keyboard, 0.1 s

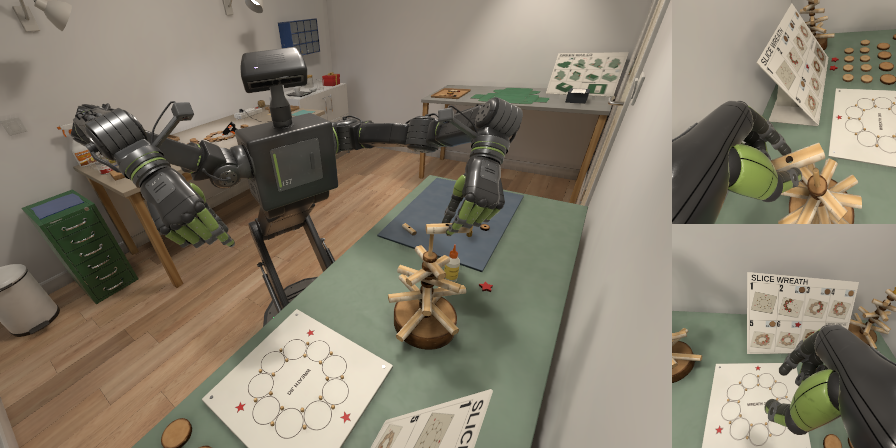R -217 293 443, 38 90 19, 48 -1 -88, 18, tips 15 23 124, 15 70 125, 6 43 75, -10 40 66, -21 39 60. L 191 363 519, -42 91 1, 8 3 100, 7, tips 17 -32 125, 16 -63 126, 7 -44 68, -10 -41 60, -22 -40 54. Base. Camera 671, -5 55 84, 100 9 0

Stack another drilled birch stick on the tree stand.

R> x1 L> a2 f1 w1 x7
